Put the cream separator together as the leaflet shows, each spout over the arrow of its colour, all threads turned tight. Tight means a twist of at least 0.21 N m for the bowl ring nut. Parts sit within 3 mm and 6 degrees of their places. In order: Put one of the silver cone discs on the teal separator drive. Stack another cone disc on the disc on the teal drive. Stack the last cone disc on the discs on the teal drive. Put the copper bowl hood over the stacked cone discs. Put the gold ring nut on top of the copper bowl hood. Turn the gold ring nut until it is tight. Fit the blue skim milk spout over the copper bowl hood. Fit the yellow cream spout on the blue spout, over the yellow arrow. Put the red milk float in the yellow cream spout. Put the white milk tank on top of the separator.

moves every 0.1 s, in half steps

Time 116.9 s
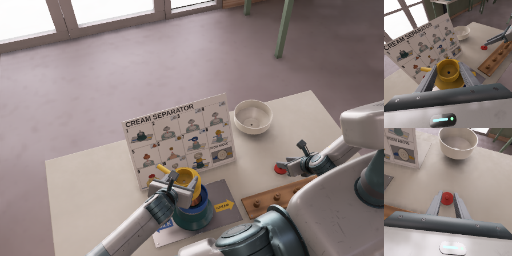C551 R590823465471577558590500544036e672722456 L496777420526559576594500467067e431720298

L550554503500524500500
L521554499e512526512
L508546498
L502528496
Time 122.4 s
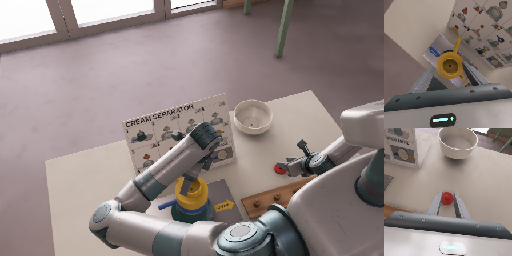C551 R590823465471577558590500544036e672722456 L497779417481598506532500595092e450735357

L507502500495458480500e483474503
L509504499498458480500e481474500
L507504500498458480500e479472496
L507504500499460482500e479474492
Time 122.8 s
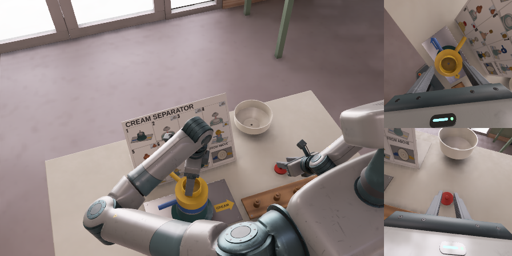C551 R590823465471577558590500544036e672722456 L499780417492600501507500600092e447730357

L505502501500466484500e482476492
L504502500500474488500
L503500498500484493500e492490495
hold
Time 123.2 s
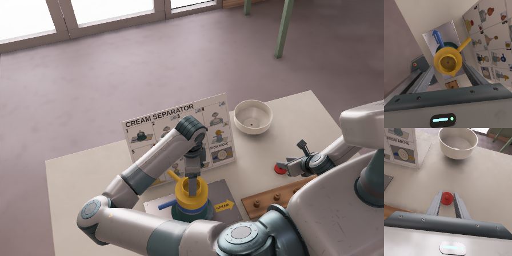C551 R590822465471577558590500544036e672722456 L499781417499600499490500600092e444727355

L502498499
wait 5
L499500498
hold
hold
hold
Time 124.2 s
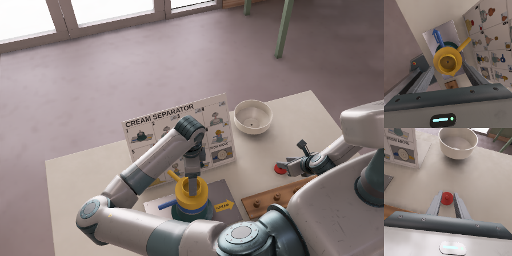C551 R590823465471577558590500544036e672722456 L499781418500600500489500599092e444727355

L500522496
L500542496
L500556496
L500552496
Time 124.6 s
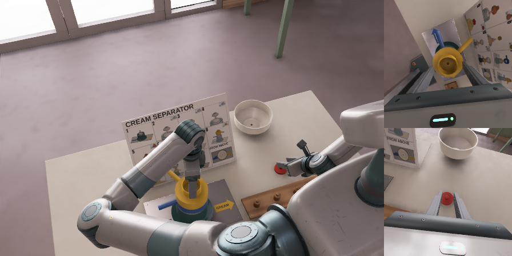C551 R590823465471577558590500544036e672722456 L499786417500600499489501599092e444729354

L499538498
L499524498
L501514497
L501508497
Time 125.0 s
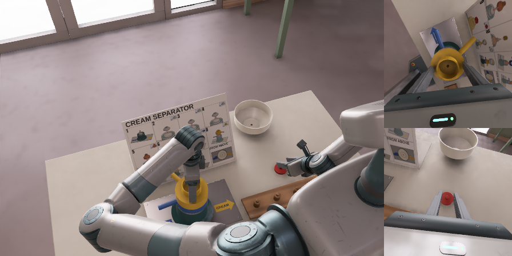C551 R590822465471577558590500544036e672722456 L499792417500600499489501599092e445732352

hold
hold
hold
L501498497502500499460
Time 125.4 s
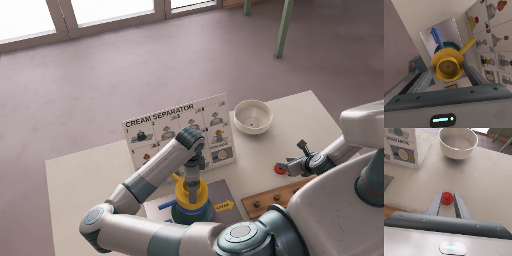C551 R590823465471577558590500544036e672722456 L499792417500600500489500599092e445732352

L501498497502500499460
L501498497500500500460
L502498499500500500490
L502498499500500500490
L500498500500500500490
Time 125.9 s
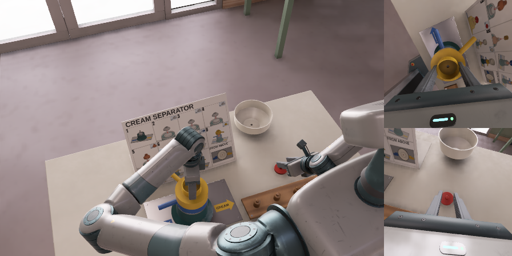C551 R590823465471577558590500544036e672722456 L499792417500600500489500599066e445732352

L499498498
hold
hold
L501498497
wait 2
L501486497
L501474497500504500500
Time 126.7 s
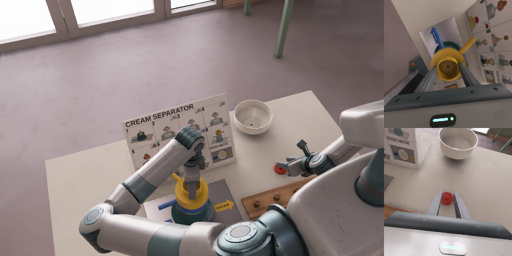C551 R590823465471577558590500544036e672722456 L499792417500600500489500599066e445732352

L501474497500530500500
L501484497500562500500
L501494497500584500500
L499496498500592500500
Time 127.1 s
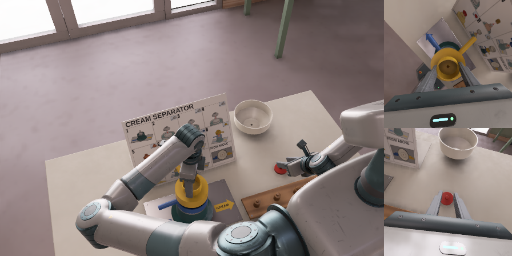C551 R590823465471577558590500544036e672722456 L499789417500600500524500597066e444728354

L499496498502594499500
L499496498502596499500
L501498497502596499500
L501498497500596500500
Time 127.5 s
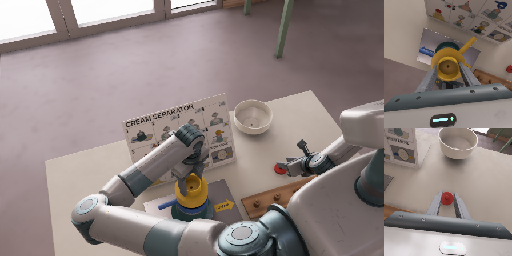C551 R590822465471577558590500544036e672722456 L499789417500600500572500570066e442724354

L502498499500596500500
L502498499500598500500
L501498497500598500500
L501498497500596500500
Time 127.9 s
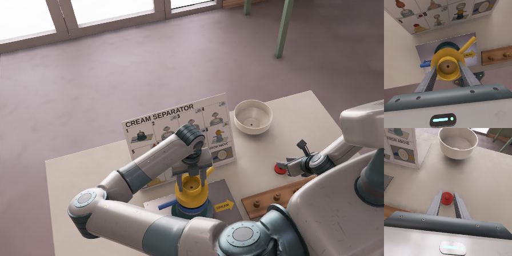C551 R590823465471577558590500544036e672722456 L499789417500600500598500520066e440719356

L501496497500596500500
L501496497500592500500
L499496498500566500500
hold
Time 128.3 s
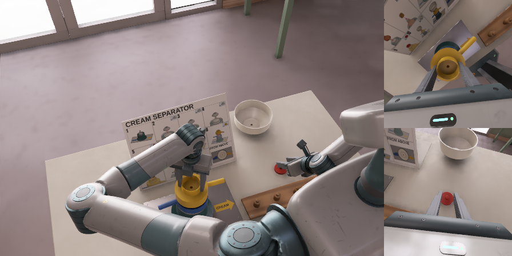C551 R590823465471577558590500544036e672722456 L499789417500600500596500474066e439715358

hold
hold
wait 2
L501500497500502500500
L502502496
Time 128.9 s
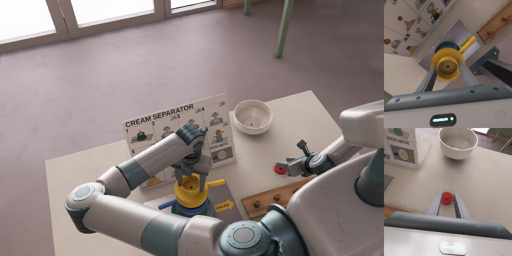C551 R590823465471577558590500544036e672722456 L499789417500600500596500471066e439715358

L502506496
L502510496
L501512497
L501512497
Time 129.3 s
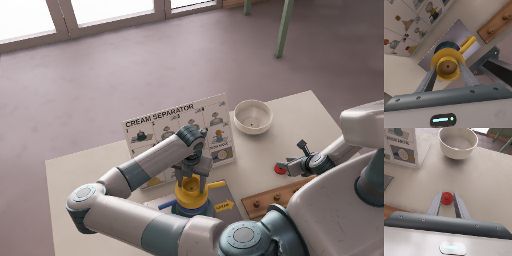C551 R590823465471577558590500544036e672722456 L499791417500600500595500470066e439716358

L499512498
hold
hold
L501500497
hold
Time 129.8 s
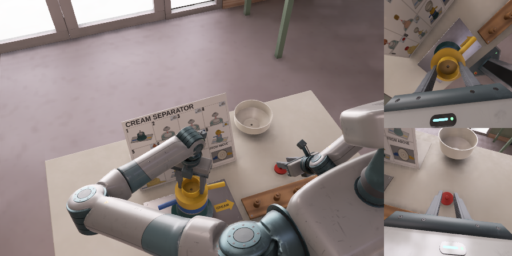C551 R590822465471577558590500544036e672722456 L499792417500600500595500470066e440717357

hold
L501500497500500500516
hold
hold
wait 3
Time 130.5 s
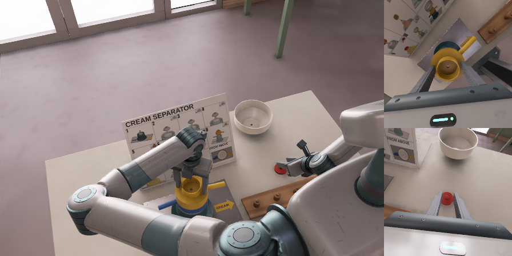C551 R590823465471577558590500544036e672722456 L499793417500600500595500470082e440717357

R496514505 L501470497
R493528511 L499444498502498499500
R492538510 L490428494510488497500
R496536505 L479430489518478494500
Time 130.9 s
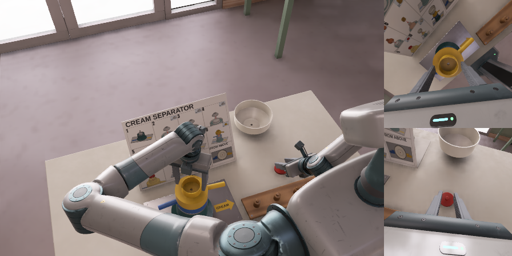C551 R589827467471577558590500544036e671724456 L498784417501600503596500474082e438713357

R497526499 L464444479525468495500
R498514497 L452458470527464495500
R499506498 L442472465528464497500
R502504499 L436480463528464497500
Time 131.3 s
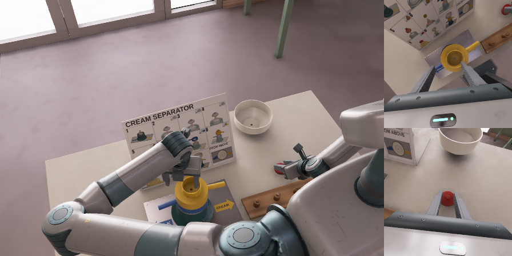C551 R589830467471577558590500544036e669726455 L490778412501598519600500494082e431710342

L435486464528464500500
R502502499500500500464 L434492463529462502500
L434494463530462503500
L433496461528462504500
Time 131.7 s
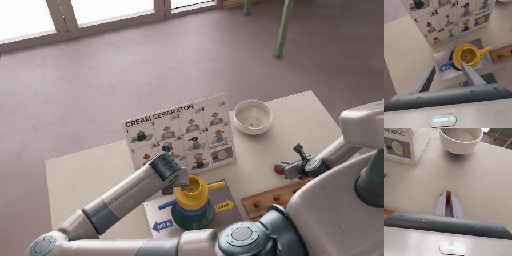C551 R589831467471577558590500544012e669726455 L479776407494594534599500516082e427709322

R501498497 L429498463529464506500
L425498468527464507500
L420500471528464509500
L416500473528462511500
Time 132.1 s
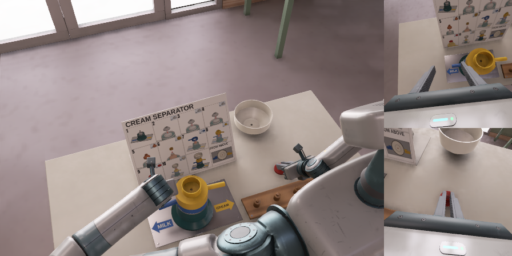C551 R589831467471577557590500544012e669726455 L466777401482587547593500536082e426707306

L414504472526462513500
L414504469525462515500
L418504463525464515500
L423504457524464516500
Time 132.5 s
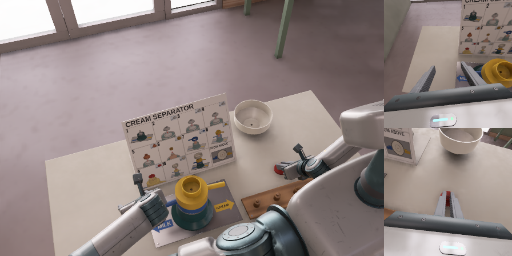C551 R589831467471577557590500544012e669726455 L451778396465577553583500556082e427706295

L429504451525462518500
L436504447523462519500
L445504442521464520500
L453504440519466521500
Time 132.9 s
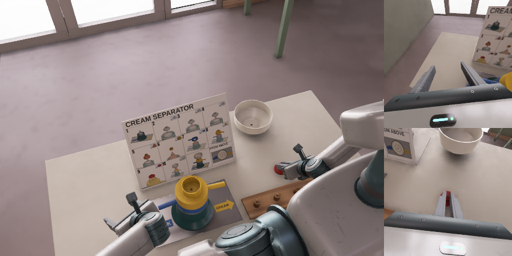C551 R589831467471577558590500544012e669726455 L440779387446566552569500572082e428707288

L462504448516470519500
L470502462511476514500
L482500478
L491500489503492505500
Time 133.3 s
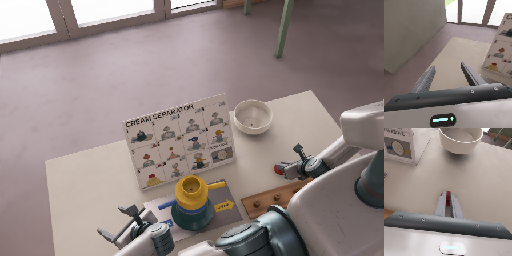C551 R589831467471577558590500544012e669726455 L436779381435558549560500580082e430710287

hold
hold
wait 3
L503496501
R504500500
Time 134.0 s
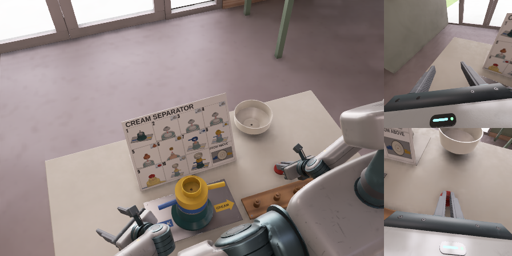C551 R589831467471577558590500544012e669726455 L435779381434557548559500581082e430711287

hold
hold
hold
hold
R495466496500496500500
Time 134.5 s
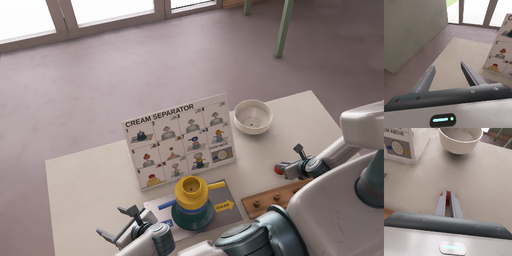C551 R589831467471577557590500545012e670726455 L435779381434557548559500581082e430711287

R485434490500492500500
R464404482500486500500 L503498498
R442394469500480500500e481450530
R423394460500478500500e459456533
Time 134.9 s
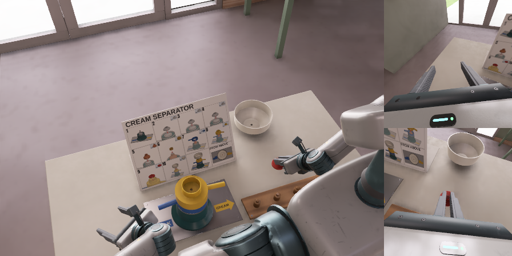C551 R583816464467577555585500552012e670720458 L436779381434557548559500581082e430711287

R410402451500478500500e441462535
R401410447500478500500e424470533
R397416444500476500500
R395420444500476500500
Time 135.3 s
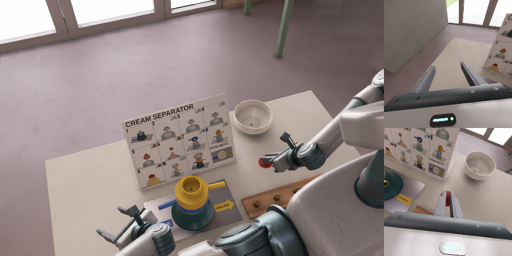C551 R566801455460577550578500563012e659714464 L435779381434557548559500581082e430711287

R394424442500476500500
R393430440500478500500
R389432438501478502500
R389438438501476502500 L502498499
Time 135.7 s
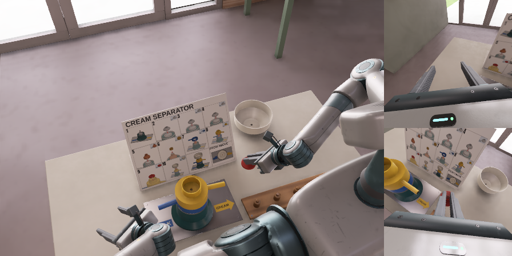C551 R547789445454577544569500572012e642711468 L435779381434557548559500581082e430711287

R386440437500476500500e381468507
R386444437500476500500e381464503
R383446436498478501500e380462497
R382450435498476501500
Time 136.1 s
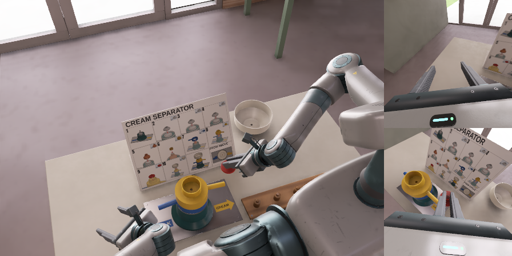C551 R528780435448577538559500581012e621705468 L435779381434557548559500581082e430711287

R382456435498476501500
R380462434501476502500
R381474433501478502500
R393492440501480502500
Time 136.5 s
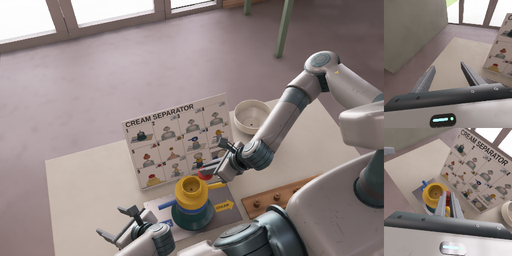C551 R507774424444577531547500588012e602700465 L435779381434557548559500581082e430711287

R411512448498482501500
R445524465498486501500
R473526481
R493520492
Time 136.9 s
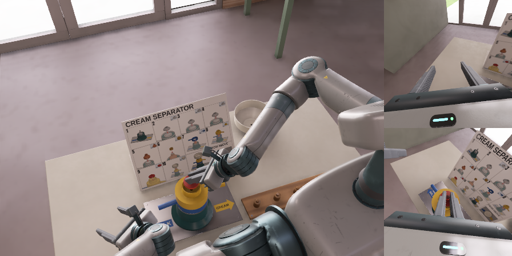C551 R497778418441577526541500591012e593702460 L435779381434557548559500581082e430711287

R501510497
R503502498500498500500
hold
hold
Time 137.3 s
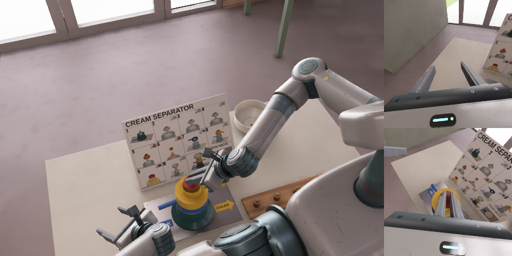C551 R497779418441577525540500592012e593703460 L435779381434557548559500581082e430711287

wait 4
R504498500
hold
hold
R504500500497500499500
R504504500495500499500
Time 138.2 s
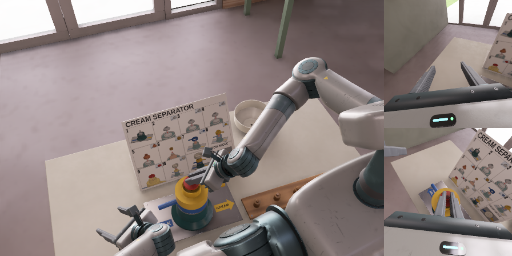C551 R497779418441577525540501592012e593703460 L435779381434557548559500581082e430711287

R503512501
R502522499
R502534499
R503540498
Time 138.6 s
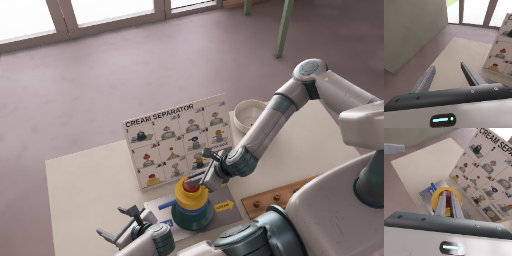C551 R497783419442578523540502592012e594705460 L435779381434557548559500581082e430711287

R503536498
R503526498
R503516498
hold
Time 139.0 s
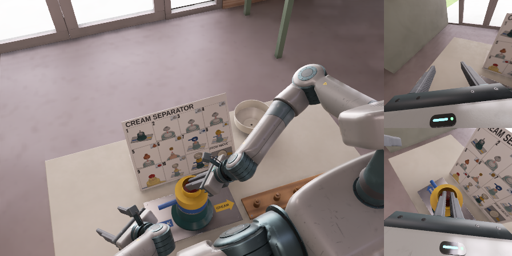C551 R497788418442578523540502592012e594709459 L435779381434557548559500581082e430711287

hold
hold
R503498501500500500510
hold
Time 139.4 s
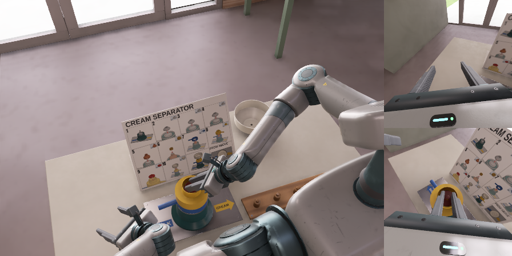C551 R497789418442578523540502592022e594709459 L435779381434557548559500581082e430711287

hold
hold
R503498498
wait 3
R502472499
R505448504500502500500
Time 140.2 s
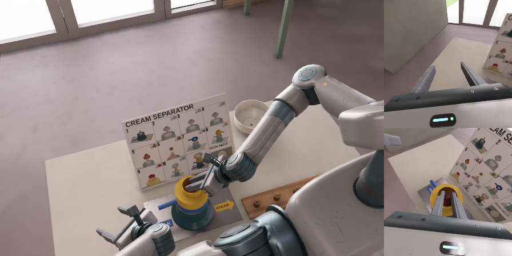C551 R498788418442578523540502592022e594708459 L435779381434557548559500581082e430711287

R518440522499506503500
R538456545500510504500
R559474577501514506500
R577490599502516508500
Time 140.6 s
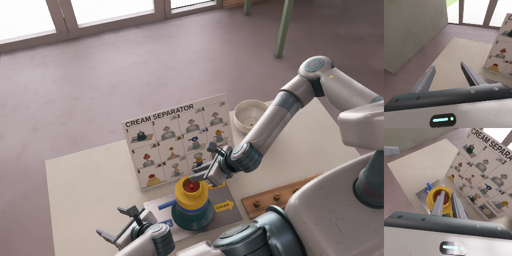C551 R502780425442577526544503590022e600703463 L435780381434557548559500581082e430711287

R585500612502520508500
R590508617502520508520
R589512615502520508500
R589516615504520507500
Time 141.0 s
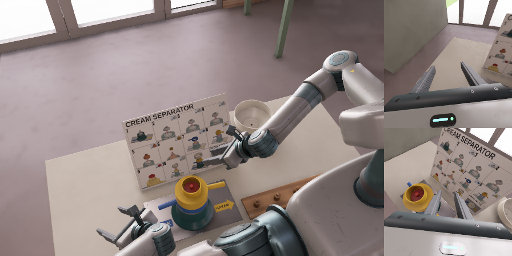C551 R516781444442574534554504584042e620703469 L436779381434557548559500581082e430711287

R589516615505520509500
R590518617505522509500
R590520617505522509500
R590522617505522509500
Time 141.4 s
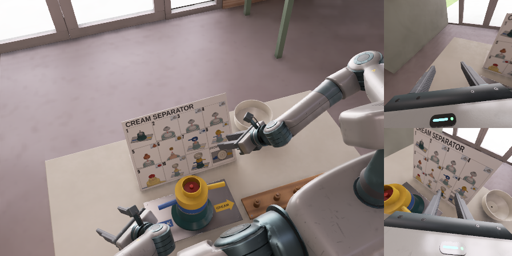C551 R530784464443570542563505577042e640705469 L435779381434557548559500581082e430711287

R590522617505520509500
R590522617505520509500
R590524617504520507500
R591526614506520506500
